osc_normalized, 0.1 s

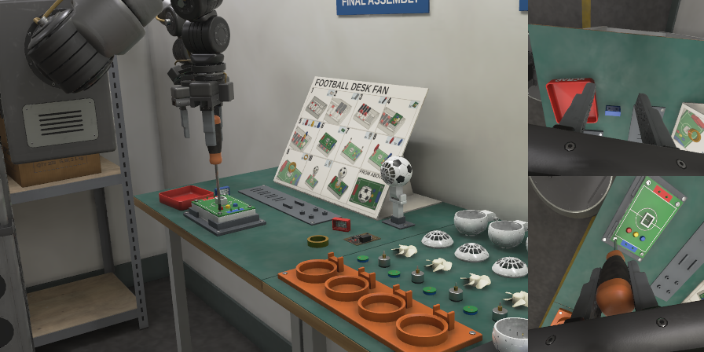R 350 -43 202, 0 1 -100, 62 79 1, 29. L 412 310 152, 0 0 -100, 100 0 0, 48. Base. Camera -32 -1339 469, 34 91 -25, 93 -37 -6

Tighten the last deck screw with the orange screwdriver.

[0.000, 0.000, -0.013, 0.000, 0.000, -0.162, 0.62, 0.000, 0.000, 0.000, 0.000, 0.000, 0.000, 0.12, 0.000, 0.000, 0.000]
